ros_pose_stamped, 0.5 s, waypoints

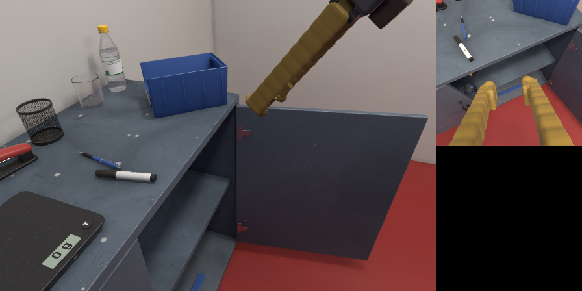R 750 -41 1002, 55 -17 -82, -31 -95 0, 45. Camera 659 410 1213, 32 -76 -57, -93 -37 -4
pose: {position: {x: 0.7504, y: -0.0413, z: 1.0019}, orientation: {x: 0.941, y: -0.148, z: 0.300, w: 0.046}}
gripper: {position: 0.0447}

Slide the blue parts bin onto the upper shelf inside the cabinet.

pose: {position: {x: 0.8354, y: -0.2051, z: 0.9991}, orientation: {x: 0.912, y: 0.027, z: 0.408, w: -0.027}}
